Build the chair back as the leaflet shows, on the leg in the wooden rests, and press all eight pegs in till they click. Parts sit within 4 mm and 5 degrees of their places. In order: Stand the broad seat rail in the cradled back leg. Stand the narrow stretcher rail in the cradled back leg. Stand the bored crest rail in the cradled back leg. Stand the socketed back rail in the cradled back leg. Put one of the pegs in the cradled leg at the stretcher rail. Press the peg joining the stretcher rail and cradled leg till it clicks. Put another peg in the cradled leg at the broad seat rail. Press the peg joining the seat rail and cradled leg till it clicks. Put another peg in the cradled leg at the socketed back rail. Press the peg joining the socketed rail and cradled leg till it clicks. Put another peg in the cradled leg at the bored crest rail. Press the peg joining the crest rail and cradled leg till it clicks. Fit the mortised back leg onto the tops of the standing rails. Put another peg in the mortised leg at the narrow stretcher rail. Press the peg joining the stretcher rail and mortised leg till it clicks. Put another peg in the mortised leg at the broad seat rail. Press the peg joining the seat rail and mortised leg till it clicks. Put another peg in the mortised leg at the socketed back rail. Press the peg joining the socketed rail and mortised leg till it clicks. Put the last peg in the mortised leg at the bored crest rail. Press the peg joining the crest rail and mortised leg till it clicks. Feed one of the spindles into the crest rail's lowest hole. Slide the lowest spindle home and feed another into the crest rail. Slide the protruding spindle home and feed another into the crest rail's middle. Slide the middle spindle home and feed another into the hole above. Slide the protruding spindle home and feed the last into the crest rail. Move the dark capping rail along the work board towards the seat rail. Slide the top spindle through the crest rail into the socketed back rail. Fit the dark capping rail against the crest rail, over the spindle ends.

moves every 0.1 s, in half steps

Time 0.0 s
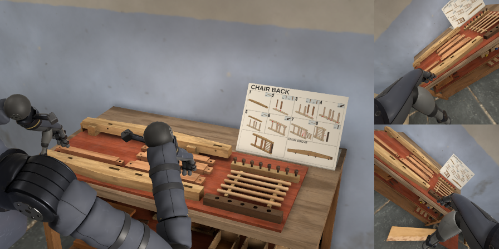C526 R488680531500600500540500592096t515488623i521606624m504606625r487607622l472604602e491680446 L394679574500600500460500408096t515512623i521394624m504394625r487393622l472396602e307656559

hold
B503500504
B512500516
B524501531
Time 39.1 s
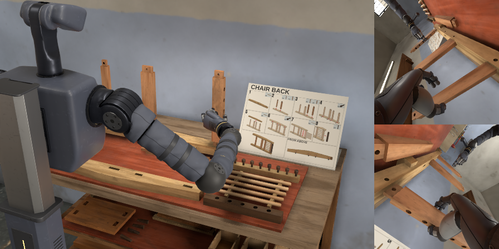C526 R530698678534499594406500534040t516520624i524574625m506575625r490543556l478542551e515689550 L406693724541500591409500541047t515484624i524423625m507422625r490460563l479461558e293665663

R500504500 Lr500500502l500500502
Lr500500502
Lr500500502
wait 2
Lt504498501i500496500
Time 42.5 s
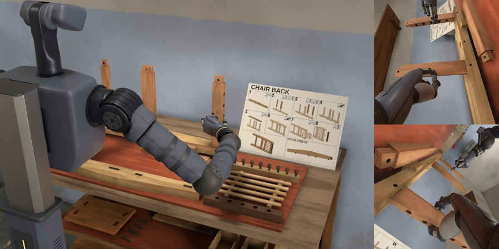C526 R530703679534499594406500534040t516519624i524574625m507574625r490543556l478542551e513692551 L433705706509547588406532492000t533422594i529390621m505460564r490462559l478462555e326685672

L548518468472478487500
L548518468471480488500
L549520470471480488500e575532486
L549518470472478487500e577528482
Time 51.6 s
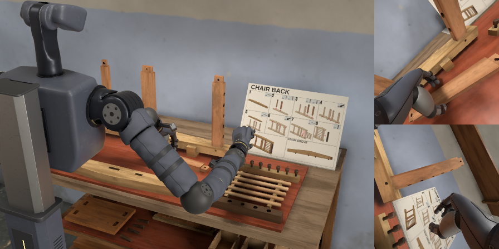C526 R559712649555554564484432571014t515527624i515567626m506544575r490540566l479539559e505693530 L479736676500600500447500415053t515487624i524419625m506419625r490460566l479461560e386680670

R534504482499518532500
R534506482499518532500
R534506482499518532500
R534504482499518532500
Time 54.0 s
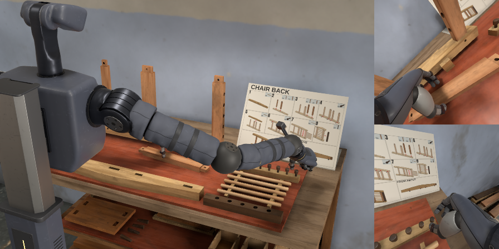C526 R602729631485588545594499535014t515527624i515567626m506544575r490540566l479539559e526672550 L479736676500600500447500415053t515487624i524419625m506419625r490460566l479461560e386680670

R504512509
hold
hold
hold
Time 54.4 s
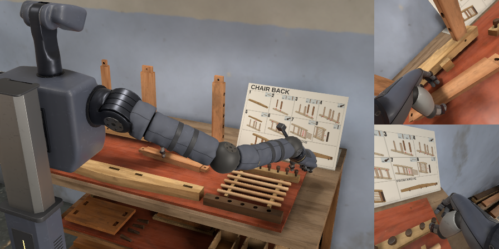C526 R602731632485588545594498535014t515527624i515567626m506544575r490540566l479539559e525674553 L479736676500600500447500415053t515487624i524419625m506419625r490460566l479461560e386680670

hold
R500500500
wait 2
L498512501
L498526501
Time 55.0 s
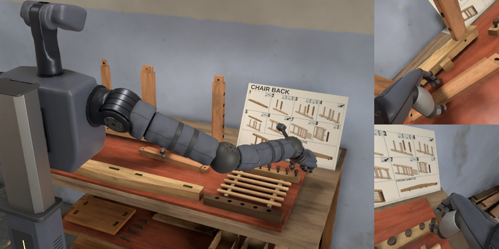C526 R602731632485588545594498535014t515527624i515567626m506544575r490540566l479539559e525674553 L479737676500600500447500415053t515487624i524419625m506419625r490460566l479461560e386680669

L499528498
L500522500
L498514501
hold
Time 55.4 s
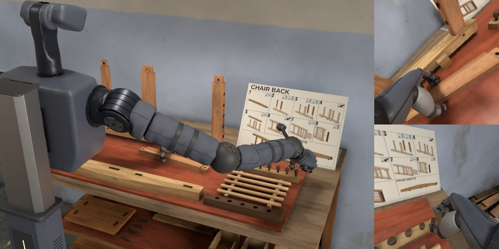C526 R602731632485588545594498535014t515527624i515567626m506544575r490540566l479539559e525674553 L479742676500600500447500415053t515487624i524419625m506419625r490460566l479461560e386682668

hold
Lt500496500i500504500m500504500
Lt500488500i500512500m500512500
L500500500i500512500m500512500
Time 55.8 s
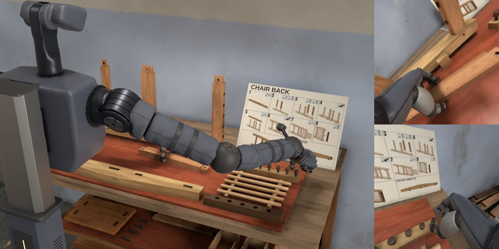C526 R602731632485588545594498535014t515527624i515567626m506544575r490540566l479539559e525674553 L478742676500600500447500415039t515480624i524426626m506426625r490460566l479461560e385682668

Lt500489500i500511500m500511500
Lt500494499i499503499m500502499r500500499l500500499
Lt502477493i498510497m499509496r500500497l500500498
Lt504462485i498517494m499516492l501500497
Lt504460483i498520494m499519492r500500497
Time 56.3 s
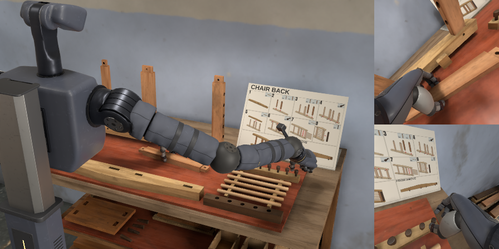C526 R602731632485588545594498535014t515527624i515567626m506544575r490540566l479539559e525674553 L479742676500600500447500415034t515477624i523428625m506428625r490460564l479461558e386682668

Lt505459483i498523493m499522492r500500497l501499497
Lr500500497
Lr500500497l500500498
Lr500500497l500500498
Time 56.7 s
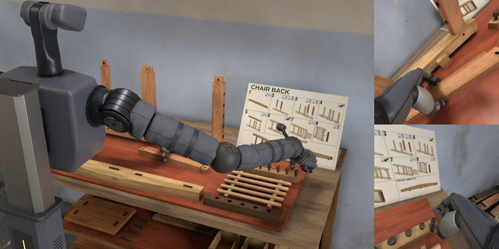C526 R602731632485588545594498535014t515527624i515567626m506544575r490540566l479539559e525674553 L479742676500600500446500416033t515477624i524429625m505429625r490460561l479460555e385682668

hold
Lr500499497l500499498
R497508499
R497518499
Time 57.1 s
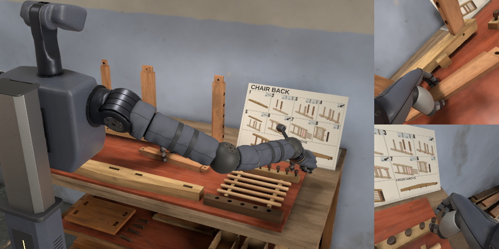C526 R602732632485588545594498535014t515527624i515567626m506544575r490540566l479539559e525674553 L479742676500600500446500416033t515477624i524429625m505429625r490459557l478459552e385682668

R500520500 Lt504460484m500520492r500499499l500499498
R500516500
R498510501
Lt504461484i498522494r499499499
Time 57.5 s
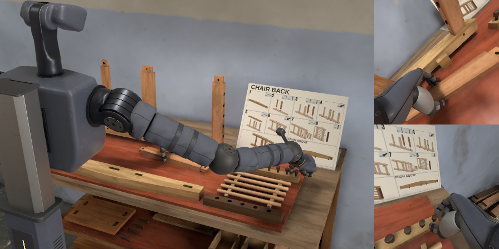C526 R602736632485588545594498535014t515527624i515567626m506544575r490540566l479539559e524676554 L479742676500600500447500415033t515477624i524429625m506429625r490458556l478459551e385682668

hold
Rt500505500i500494500
hold
Rt500505500i500493500 Lt504462485i497520494m499519493r500499500
Rt500504500i501493500 Lt503463486
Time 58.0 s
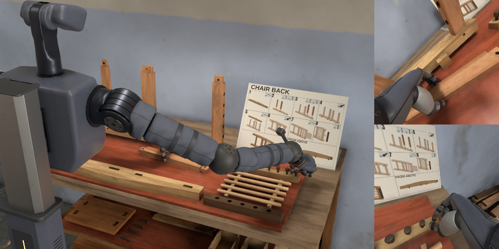C526 R602735632485588545594498535007t515531624i515562626m506544575r490540566l479539559e524676554 L478742676500600500447500415034t515477624i524429626m506429625r490458556l478459551e386682668

Rt500504500i501494500
Rt500504500
Rt500503499i500494498m500500499r500500499
Rt500508497i501490496m500500497r500500498l500501498
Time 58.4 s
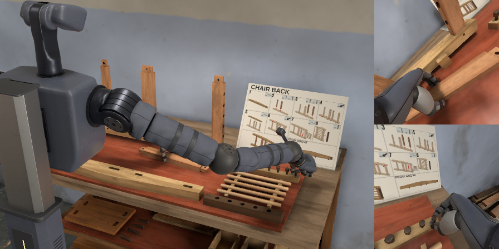C526 R602735632485588545594498535004t515532625i516559627m506544574r490540566l479539559e524676554 L479742676500600500447500415034t515477624i523429625m506429625r490457556l478459551e386682668

Rt501511496i502487495r500500497l500500497
Rt501512496i502489496m500500497r500500497
Rt502513496i502488496m500500497r500500497l501500497
Rm500500497r500500497
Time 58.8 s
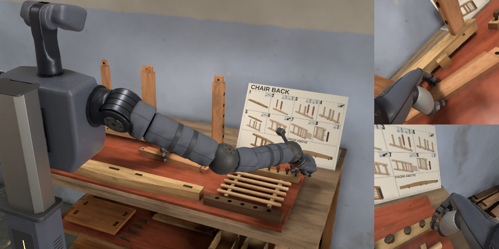C526 R602736632485588545594498535003t515533624i516557626m506544571r490540563l479539556e524676554 L479742676500600500447500415034t515477624i523429625m506429625r490457556l478459551e385682668

Rm500500497r500500497l501501498
Rm500500497r500500497l500500498 L500496500
L500480500
Rm500500497r500501497l500500498 L500460500
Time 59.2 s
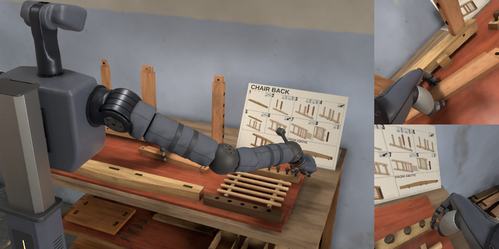C526 R602736632485588545594498535003t515533624i516558626m506544567r491540559l479539554e524676554 L479741676500600500447500415034t515477624i523429626m506429625r490457556l478459551e385682668

L500444500
L500432500e501470519
Rm500500497r499501499l500501499 L500416500504504502500e503458522
L500408500509508503500e507456522
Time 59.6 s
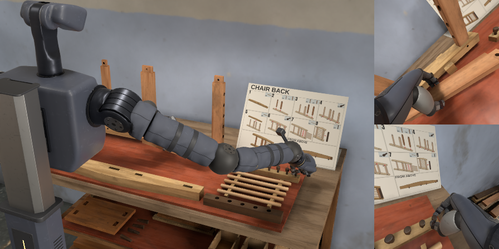C526 R602736632485588545594498535003t515533624i516558626m506544565r490541557l479540552e524676554 L479726676500600502446501416034t515477624i523429626m506429625r490457556l478459551e386676672

L498428501521514506500e509458518
Rt502512497m500501499r500501499l500501499 L498454501527518508500
L498468501530520509500
L497472499530520509500
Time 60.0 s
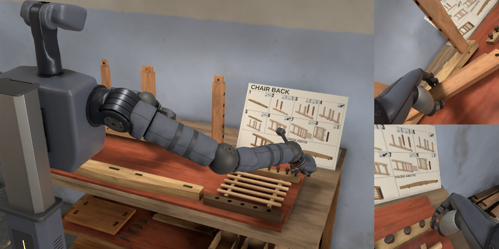C526 R602736632485588545594498535003t515533624i516558626m507545563r490542556l478541551e524676554 L478714677496598521435513425034t515477624i523429625m506429625r490457556l478459551e387668675

L497472499530520509500
L498472501530520509500
L498472501528522510500
L498472501528522510500
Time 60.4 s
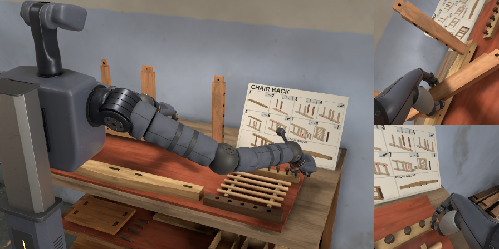C526 R602736632485588545594498535003t515533624i516558626m507545563r490542556l478541551e524676554 L478708678494590543423523441034t515477624i523429625m506429625r490457556l478459551e388662677

L497472499530520509500
L496472501530520509500
L497472502530520509500
L497474502530520509500e501464509
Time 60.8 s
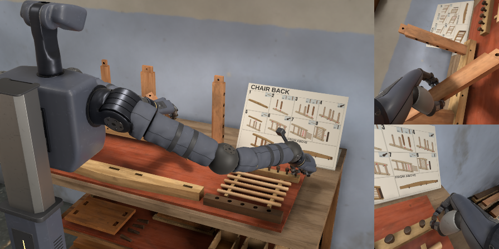C526 R602736632485588545594498535003t515533624i516558626m507545563r490542556l478541551e524676554 L477701679496577564413529460034t515477624i523429625m506429625r490457556l478459551e388657679

L497474502530522509500
L497474502530522509500
L495474503529520507500
L495474503527520508500
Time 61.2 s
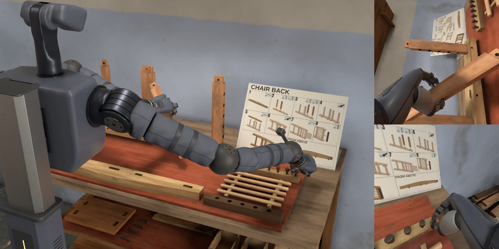C526 R602736632485588545594498535003t515533624i516558626m507545563r490542556l478541551e524676554 L477695680504560580407530481034t515477624i523429625m506429625r490457556l478459551e387650681

L495474503528520510500
L495474503530520509500
L495474503530520509500
L495474503530520509500e490462507
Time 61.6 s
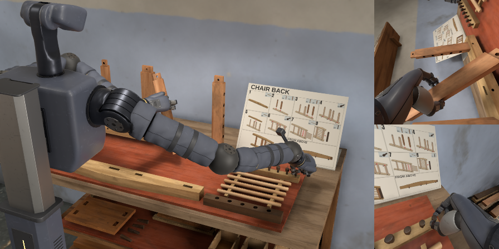C526 R602736632485588545594498535003t515533624i516558626m507545563r490542556l478541551e524676554 L477689681513542590403525503034t515477624i523429625m506429625r490457556l478459551e385643682

L493474504530522509500e487466509
L493476504530522509500e473492510
L494476506530520509500e462516515
L496472508530520509500e466506513
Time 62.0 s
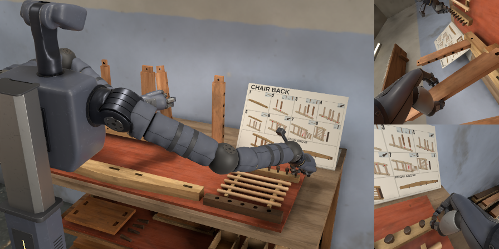C526 R602735632485588545594498535003t515533624i516558626m507545563r490542556l478541551e524676555 L476682683526521594404516523034t515477624i523429625m506429625r490457556l478459551e380640685

L494476506530520509500e464500514
Re502498499 L499476513529520507500e463500513
L511490538524518508500e462514511
L523506567518512505500e471520507
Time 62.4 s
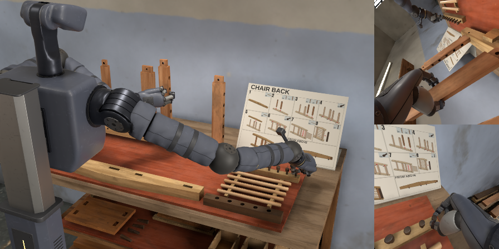C526 R602735632485588545594498535003t516533624i516558626m507545563r490542556l478541551e525675554 L477677687539503592408503539034t515477624i523429625m506429625r490457556l478459551e372641687

L526520572509506503500e489516502
L525520560e502512499
L519520536e503516498
L507518514e503514498
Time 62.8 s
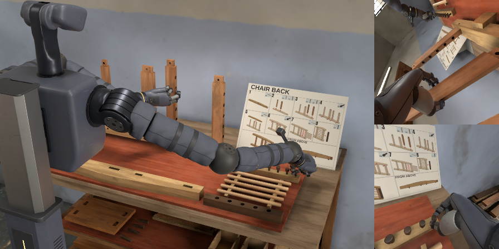C526 R602736632485588545594498535003t516533624i516558626m507545563r490542556l478541551e525676554 L483682699542500591409499542034t515477624i523429625m506429625r490457556l478459551e371645687

L501512504e502506499
hold
hold
hold
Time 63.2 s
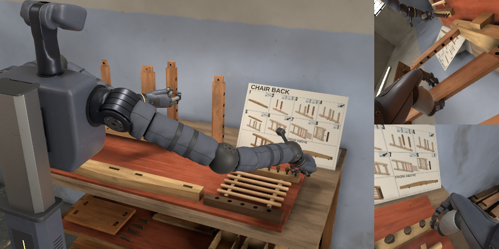C526 R602736632485588545594498535003t516533624i516558626m507545563r490542556l478541551e525676554 L483683700542500591409500542034t515477624i523429625m506429625r490457556l478459551e372646687

hold
hold
L500500500
L499504498
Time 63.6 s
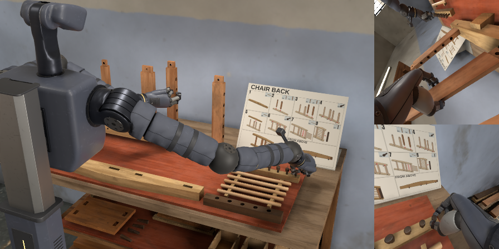C526 R602736632485588545594498535003t516533624i516558626m507545563r490542556l478541551e525676554 L483683700542500591409500542034t515477624i523429625m506429625r490457556l478459551e372646687

L499506498
L500506500
L500506500
L499506498
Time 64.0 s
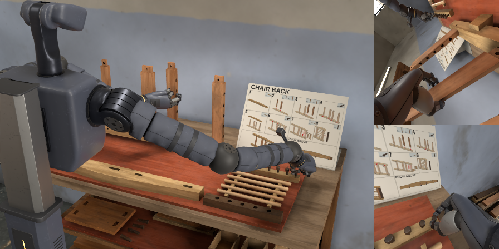C526 R602736632485588545594498535003t516533624i516558626m507545563r490542556l478541551e525676554 L483685700542500591409500542034t515477624i523429625m506429625r490457556l478459551e372647687

L497506499
L498506501
L498506501
L500504500
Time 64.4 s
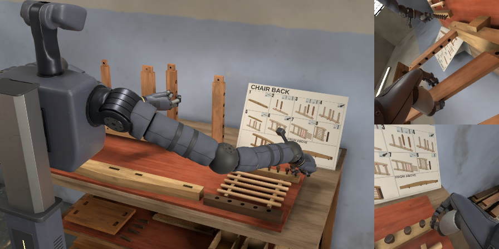C526 R602736632485588545594498535003t516533624i516558626m507545563r490542556l478541551e525676554 L483687700542500591409500542034t515477624i523429625m506429625r490457556l478459551e372648687

L499502498
L499500498
hold
hold
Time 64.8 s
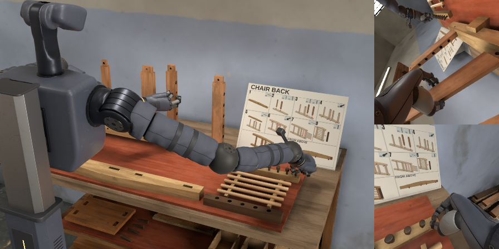C526 R602736632485588545594498535003t516533624i516558626m507545563r490542556l478541551e525676554 L483687700542500591409500542034t515477624i523429625m506429625r490457556l478459551e372649687

L499506498498498501500
L499510498
L499514498
L499514498
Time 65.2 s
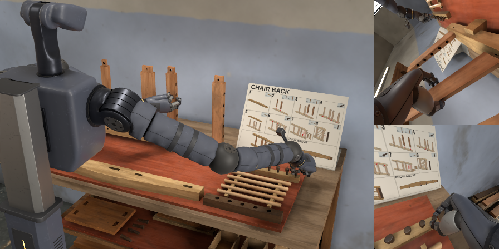C526 R602736632485588545594498535003t516533624i516558626m507545563r490542556l478541551e525676554 L483690700541501591409500541034t515477624i523429625m506429625r490457556l478459551e372650687

L499514498
L500512500
L500508500
hold
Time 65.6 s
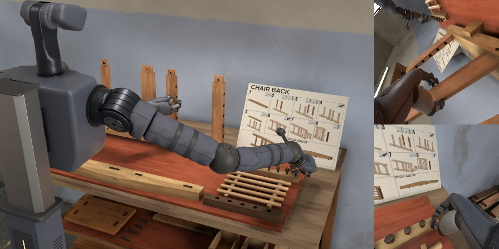C526 R602735632485588545594498535003t516533624i516558626m507545563r490542556l478541551e525676554 L483692700541501591409500541034t515477624i523429625m506429625r490457556l478459551e373652686

hold
R500478500 Lt501481495i499510498m500510497
R499458498 Lt501500500i500501500m500501500
R496448491 Lt500501500i500498500m500499500
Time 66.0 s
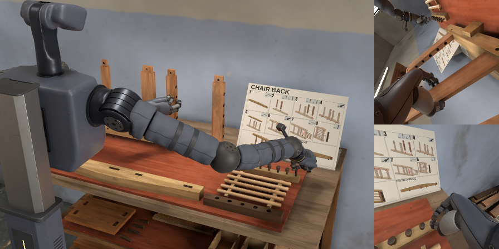C526 R602730632485588545594498535003t516533624i516558626m507545563r490542556l478541551e525673552 L483692700541501591409500541036t515479625i523428626m506428625r490457556l478459551e373652686

R490450478 Lt500502500i500497500m500497500
R480458451 Lt500502500i500496500m500496500
R466466427 L498500497t500508500i500493500m500492500r500501502l500501501
R450470425499498496500e509364412 L489500481t500509500i500492500m500491500r500500504l501502505e498494501
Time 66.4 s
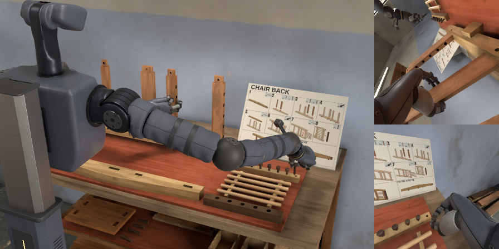C526 R597721620487588545594497534003t516533624i516558626m507545563r490542556l478541551e526662536 L482692699541501591409499541047t515484625i523422626m506422626r490458557l478459551e373652686

R440474434497494492500 L481498464t500507500i500495500m500495500r500501504l500501504e497494502
R446486459496496493500 L481498472497500499500t500502500r500503504l501502504
R457496493497496495500 L482502488496498501500r500502504l500501504
R463502510497494495500 L484504494496496501500r500501504l501501504
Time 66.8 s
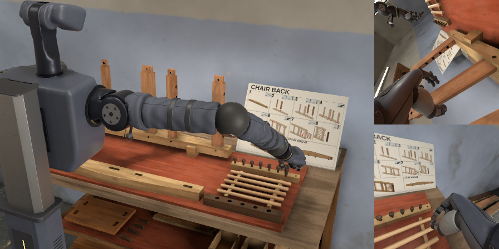C526 R586718613490590542592493538003t516533624i516558626m507545563r490542556l478541551e528633532 L478692694540503592408500540055t515488625i523419626m506418626r490460563l478461557e371652687

R468502509497494495500 L486504493494494502500r500499503l500499503
R468498507497494492500 L484502491494494502500r500500502l501500502
R468500507497496492500 L481500493494496499500r500500502
R468498509497496492500 L481502493494496499500
